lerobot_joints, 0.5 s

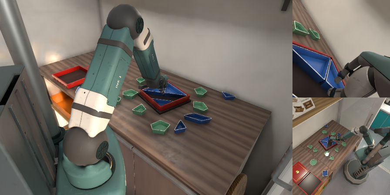R joints -45 34 115 -28 -11, 490 446 88, 35 20 -92, 54 75 37, 6, tips 21 29 124, 21 59 126, 5 41 64. Torso joints 543. Base. Camera 97 -377 640, 27 79 -56, 95 -32 1
{"j1.pos": -45.2, "j2.pos": 33.9, "j3.pos": 114.7, "j4.pos": -27.9, "j5.pos": -10.5, "grip.pos": 6, "thumb_x.pos": 20.8, "thumb_y.pos": 29.2, "thumb_z.pos": 124.4, "index_x.pos": 20.7, "index_y.pos": 58.8, "index_z.pos": 125.7, "middle_x.pos": 5.3, "middle_y.pos": 40.6, "middle_z.pos": 63.6, "t1.pos": 543.5, "forward.pos": 0.0, "left.pos": 0.0, "turn_left.pos": 0.0}

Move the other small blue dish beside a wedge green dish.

{"j1.pos": -34.2, "j2.pos": 44.8, "j3.pos": 96.8, "j4.pos": -24.2, "j5.pos": 5.7, "grip.pos": 6, "thumb_x.pos": 20.7, "thumb_y.pos": 28.8, "thumb_z.pos": 124.4, "index_x.pos": 20.7, "index_y.pos": 59.4, "index_z.pos": 125.1, "middle_x.pos": 5.3, "middle_y.pos": 40.6, "middle_z.pos": 63.5, "t1.pos": 543.4, "forward.pos": 0.1, "left.pos": 0.0, "turn_left.pos": 0.0}
